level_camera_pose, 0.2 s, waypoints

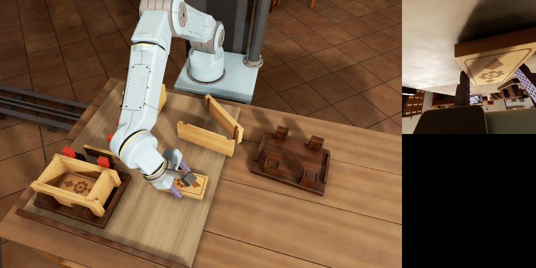R -59 658 334, 45 88 -13, 26 1 96, 65. Camera 689, 0 78 62, 100 0 0
R485664333545588487526501596065

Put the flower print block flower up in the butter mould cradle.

R487658334545588487526501596056
